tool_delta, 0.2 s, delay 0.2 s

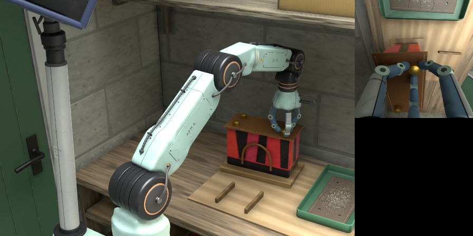R 324 786 1495, -1 100 0, -88 -1 -48, 24, tips 0 -20 147, 18 9 147, -18 10 147. Base. Camera 990, -2 44 90, 100 5 0

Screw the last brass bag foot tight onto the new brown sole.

R500500501500501593482t500512494i484491491m516491491 B500500500
